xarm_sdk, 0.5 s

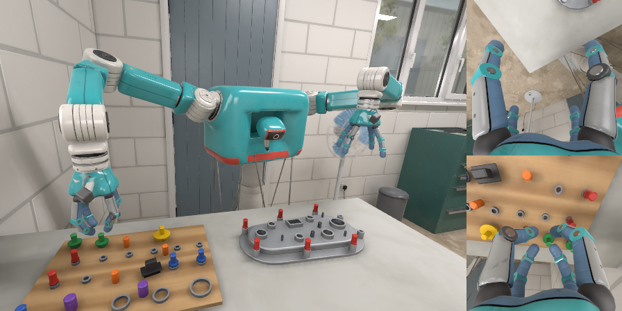R 319 -619 975, -1 0 -100, -79 -61 1, 26, tips 0 -20 123, 20 0 123, 0 20 123, -20 0 123. L 412 122 1092, 0 0 -100, 0 -100 0, 126, tips 0 73 123, 73 0 123, 0 -73 123, -73 0 123. Base. Camera 812 -593 1253, -83 49 -27, 50 86 4
right.set_servo_cartesian([318.7, -619.0, 975.3, 179.6, 0.3, -52.1])
right.set_gripper_position(178)
right.move_thumb(0.0, -19.8, 123.1)
right.move_index(20.1, 0.0, 123.3)
right.move_middle(0.0, 20.0, 123.3)
right.move_ring(-20.1, 0.0, 123.4)
left.set_servo_cartesian([412.2, 121.9, 1092.4, 180.0, 0.0, 0.0])
left.set_gripper_position(850)
left.move_thumb(0.0, 72.7, 123.1)
left.move_index(72.8, 0.0, 123.1)
left.move_middle(0.0, -72.8, 123.1)
left.move_ring(-72.8, 0.0, 123.1)
base.move(0.0, 0.0, 0.0)

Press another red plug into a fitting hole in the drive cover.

right.set_servo_cartesian([308.7, -672.6, 956.8, 179.5, 0.1, -52.0])
right.set_gripper_position(180)
right.move_thumb(0.0, -20.1, 123.1)
right.move_index(19.7, 0.0, 122.6)
right.move_middle(0.0, 19.6, 122.6)
right.move_ring(-20.5, 0.0, 123.0)
left.set_servo_cartesian([412.3, 122.1, 1092.4, 180.0, -0.1, 0.0])
